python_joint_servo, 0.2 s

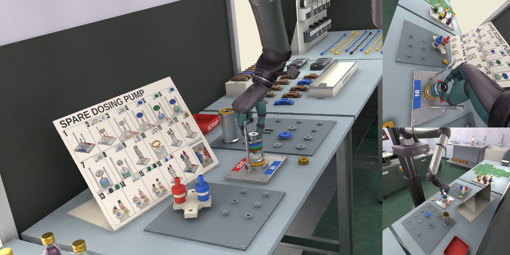R joints -22 92 -42 95 -54 -72 29, 490 4 911, 2 -1 -100, 54 84 0, 13, tips 14 26 124, 15 63 124, 7 45 63, -10 41 57, -22 42 51. Torso joints 975. Base. Camera -13 1120 1369, 50 -80 -32, -86 -49 -13
arm.servo_j([-0.387, 1.607, -0.728, 1.655, -0.941, -1.252, 0.506])
arm.gripper.move(0.013)
arm.move_thumb(0.014, 0.026, 0.124)
arm.move_index(0.015, 0.063, 0.124)
arm.move_middle(0.007, 0.045, 0.063)
arm.move_ring(-0.010, 0.041, 0.057)
arm.move_little(-0.022, 0.042, 0.051)
torso.move(0.975)
base.move(0.000, 0.000, 0.000)

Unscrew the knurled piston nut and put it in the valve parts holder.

arm.servo_j([-0.367, 1.627, -0.763, 1.596, -1.054, -1.314, 0.501])
arm.gripper.move(0.000)
arm.move_thumb(0.015, 0.038, 0.121)
arm.move_index(0.016, 0.056, 0.122)
arm.move_middle(0.007, 0.044, 0.063)
arm.move_ring(-0.010, 0.042, 0.056)
arm.move_little(-0.021, 0.041, 0.052)
